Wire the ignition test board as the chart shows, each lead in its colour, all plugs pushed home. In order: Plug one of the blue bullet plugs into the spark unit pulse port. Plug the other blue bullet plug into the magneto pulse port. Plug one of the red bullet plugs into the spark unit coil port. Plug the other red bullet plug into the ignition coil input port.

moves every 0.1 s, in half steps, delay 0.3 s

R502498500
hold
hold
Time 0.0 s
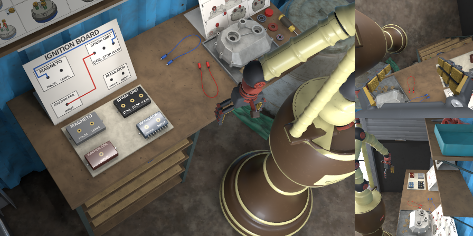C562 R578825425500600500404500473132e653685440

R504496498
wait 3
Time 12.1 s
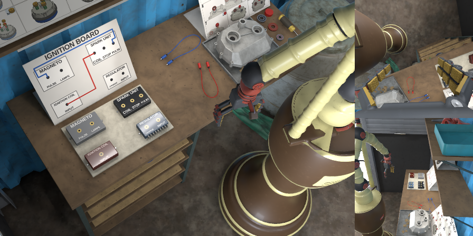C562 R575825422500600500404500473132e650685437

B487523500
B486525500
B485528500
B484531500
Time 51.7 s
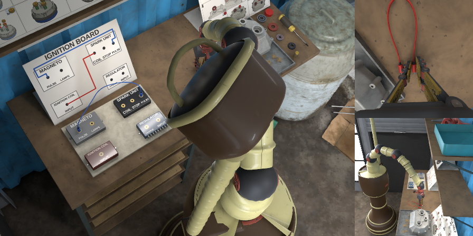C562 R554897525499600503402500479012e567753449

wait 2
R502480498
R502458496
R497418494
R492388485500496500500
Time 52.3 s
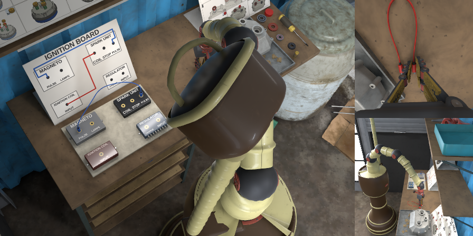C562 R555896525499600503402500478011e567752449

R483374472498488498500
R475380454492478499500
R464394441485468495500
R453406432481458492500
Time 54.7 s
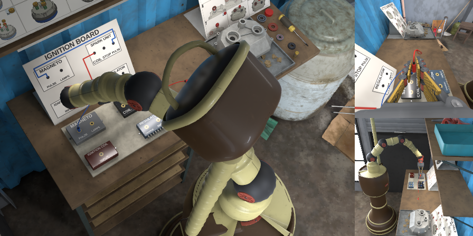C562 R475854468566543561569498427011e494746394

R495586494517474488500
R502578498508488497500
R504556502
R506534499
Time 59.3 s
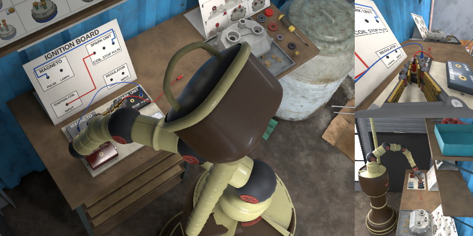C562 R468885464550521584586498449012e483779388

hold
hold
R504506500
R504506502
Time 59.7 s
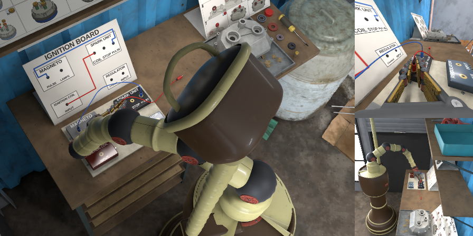C562 R468886464550521584586498449012e483780388

hold
R504506502
R504500502
R504494500
R502494500
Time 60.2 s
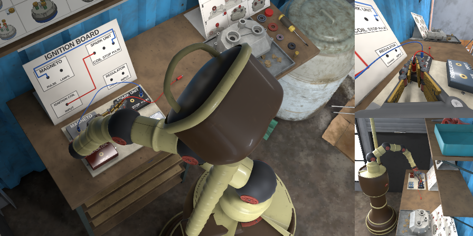C562 R468886464550521584586498449012e483780388

hold
hold
R502494500500500502516
hold
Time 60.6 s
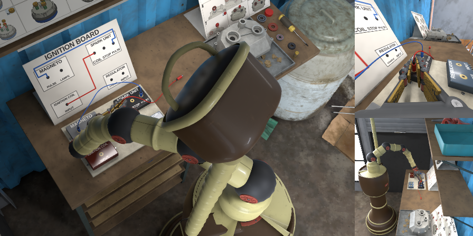C562 R468886464550522584586497449012e483779388

hold
R502494500502498500500
hold
hold
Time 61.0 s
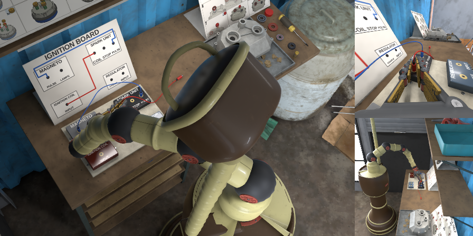C562 R468886464550523583586498449012e483778388

hold
hold
hold
hold
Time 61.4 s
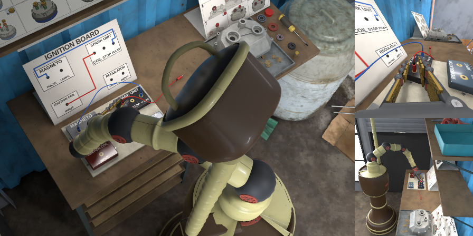C562 R468886465549522584586498450028e483778388

R494496483
R485488469498500500500
R480454464492502505500
R485416469485506510500
R494396484474516519500
R506398499466530524500
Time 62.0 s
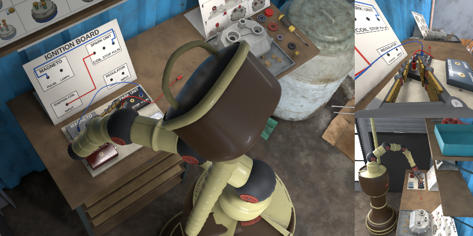C562 R466884461549523584586497450028e483774385

R515410512465540528500
R526428515467548530500
R534440517471554531500
R540448516475556533500
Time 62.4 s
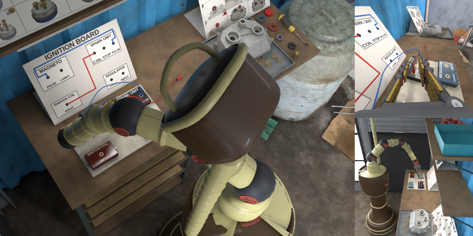C562 R465865458555545570579498439028e490748388

R546456517479560534500
R554464517482564536500
R558472520486566538500
R565482521492568539500
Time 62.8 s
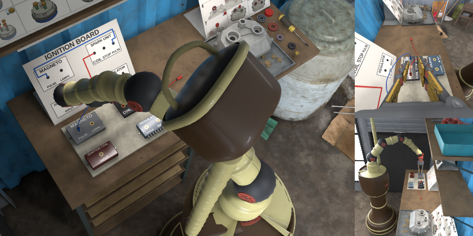C562 R471854462562570536551499414028e501735399

R567488521498572538500
R571492521502574538500
R571492523506576536500
R571494525509576533500
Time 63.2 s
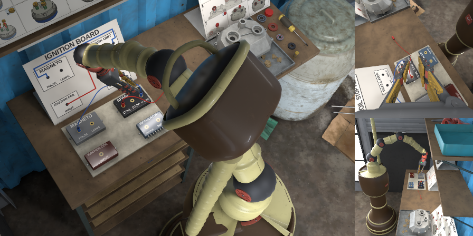C562 R483849466549587503505500400028e517725409

R569500527515578531500
R569506529519580526500
R568512531520580520500
R564518536520580516500
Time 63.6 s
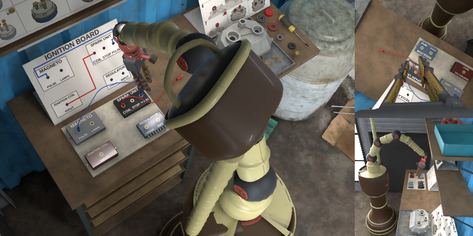C562 R497849471522597488452500412028e536716413

R560526540517582510500
R557532546517582506500
R554538553512580503500
R550542557508580499500
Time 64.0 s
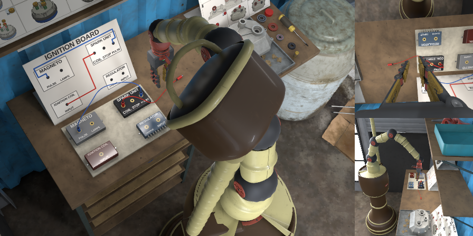C562 R511853479502600495411500455028e548712414

R547548564504580498500
R545554570502578498500
R544562574502576500500
R542564576502572500500
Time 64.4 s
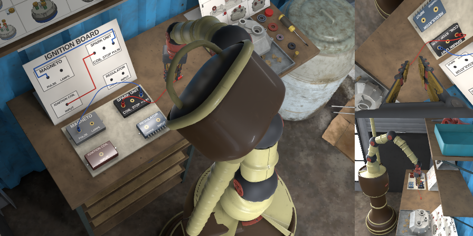C562 R522862491500600502401500514028e551719422

R535560567502556500500
R528550555502538500500
R518534536502520500500
R510518521502510500500
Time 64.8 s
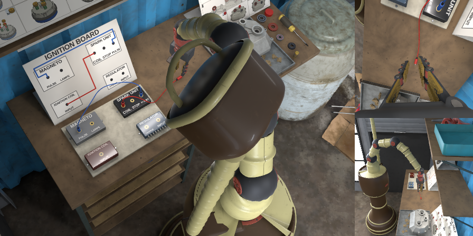C562 R530875507502600501422500563028e554733436

R505506508
R502500502
hold
hold
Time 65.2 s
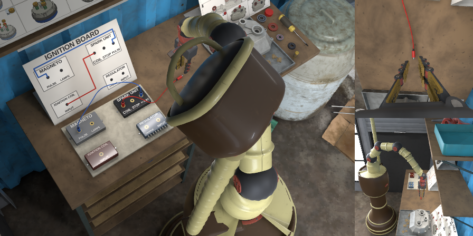C562 R533883514502600501433500574028e554739440

hold
hold
hold
hold
R493508487
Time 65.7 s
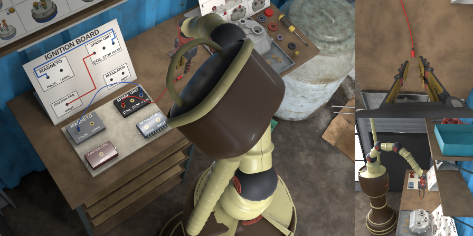C562 R533883514502600502432500574028e554740440

R482522478502500498500
R477538470
R477546472
R486548481
R495542492
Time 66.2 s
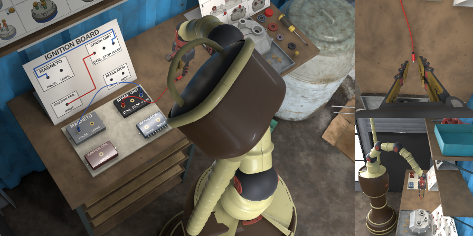C562 R530888511503600502432500574028e551742440

R504526498
R504514498
hold
hold
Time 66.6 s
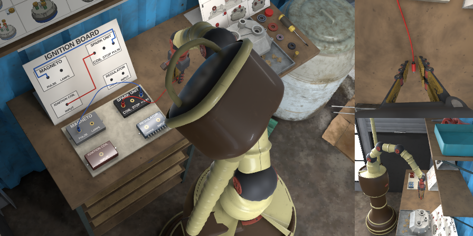C562 R527897508503600502432500574028e549747441

R504504498500500500490
R504502498500500500490
R504502498500500498490
hold
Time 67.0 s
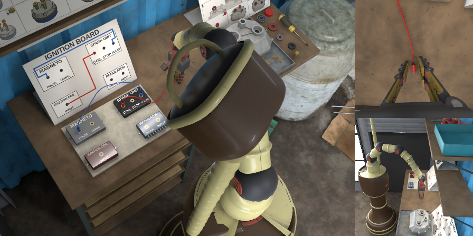C562 R528897508502600503432500573028e549748442

R506502495500500498484
hold
hold
hold
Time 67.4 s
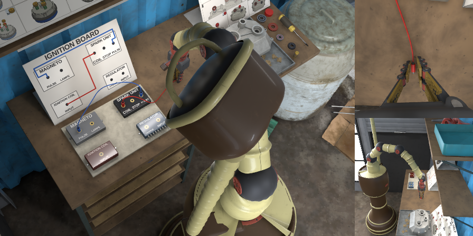C562 R527897509503600503432500573018e549748442

hold
hold
hold
R504482496
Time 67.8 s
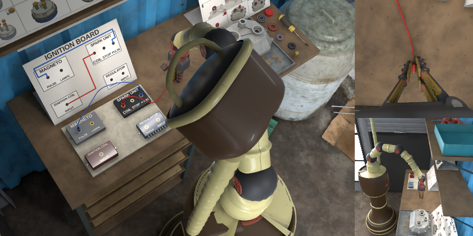C562 R528897509503600503432500574012e549748442

R503460494
R499420490
R496392476498500502500
R486382459493502507500
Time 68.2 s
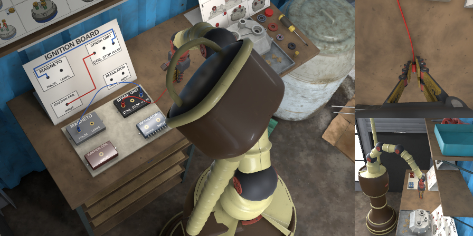C562 R528894508503600503432500574011e550745440

R476394440487506513500
R464416427480510520500
R457436416475512527500
R450456409473516533500
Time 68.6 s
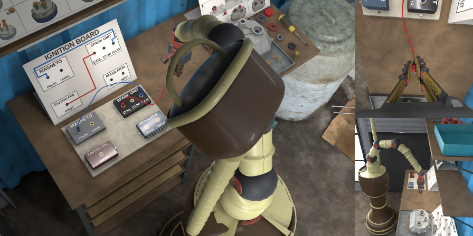C562 R525872500498600500434499575011e552728430

R448470405474518537500
R448484403474518539500
R446494403474518541500
R444500403476518543500
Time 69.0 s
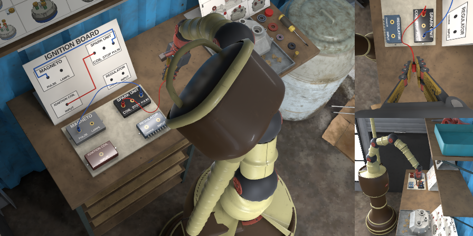C562 R514862482477596484442499582011e555719424

R442502405478518542500
R440502406480520542500
R438502404480522542500
R436502404484522542500
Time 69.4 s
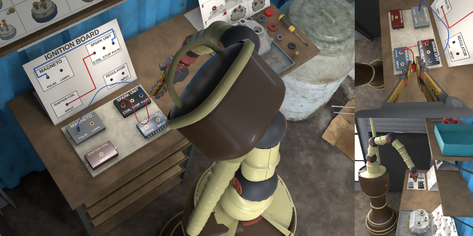C562 R502862462449582474454499589011e558720421

R434504406486522544500
R434508406488520543500
R432512408490520541500
R430518409492520539500
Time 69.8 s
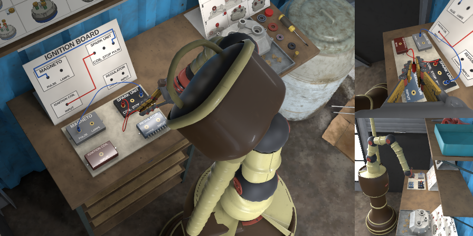C562 R488864442424561475468499595011e556726418

R426524411492518539500
R421530418496514535500
R418534426497512526500
R426536443498508516500
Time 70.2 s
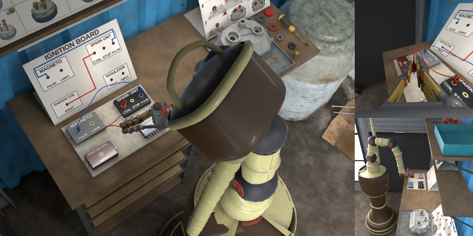C562 R473868423408536483481498598011e546740416

R438534462499504508500
R460526482500500504500
R477516492
R492506499
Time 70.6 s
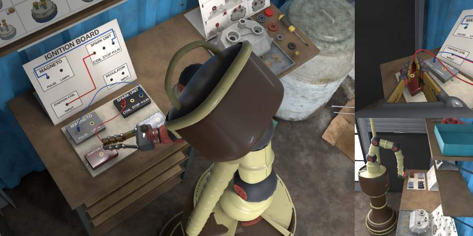C562 R457876411404524488487498599011e531755412

R498500500
hold
hold
hold
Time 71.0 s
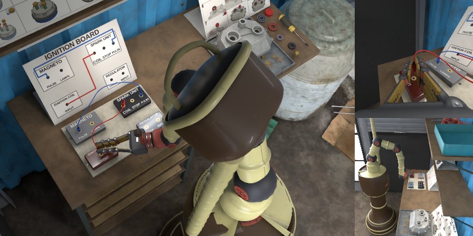C562 R453878410403523488487498599011e528758411

R502506496
R504512496
R506516495
R504516498
R504514498
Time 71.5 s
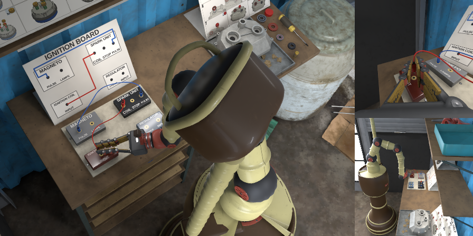C562 R453880410403523488487498599011e527760411

R502510498
R502506500
R504506498
R506506497
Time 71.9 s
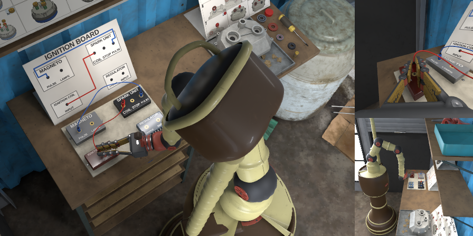C562 R453884410403523488487498599012e527763412

R510504499
R512504499
R514506499
R514506499
